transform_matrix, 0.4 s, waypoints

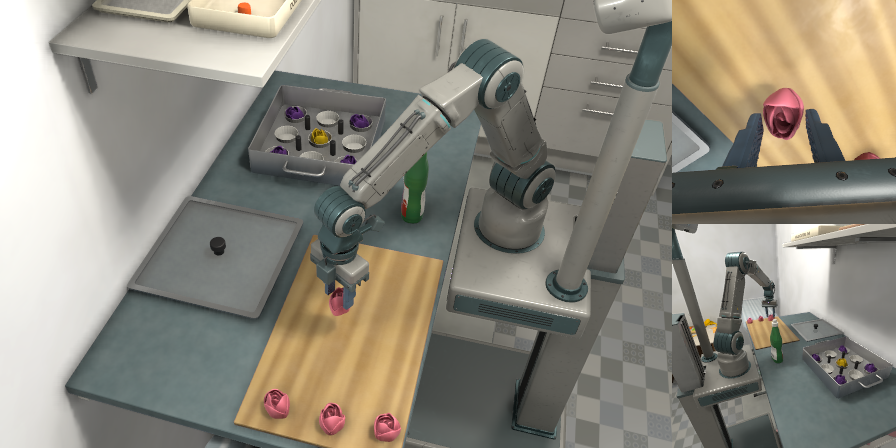R 373 392 1100, 0 1 -100, -86 51 0, 41. Base. Camera 157 1193 2118, 19 -68 -70, -96 -26 0
matrix: -0.505 -0.863 0.003 0.373 -0.863 0.505 0.009 0.392 -0.009 0.002 -1.000 1.100; gripper: 0.041
base: 0.000 0.000 0.000

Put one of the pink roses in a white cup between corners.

matrix: -0.507 -0.862 0.005 0.419 -0.862 0.507 0.004 0.249 -0.006 -0.002 -1.000 1.100; gripper: 0.040
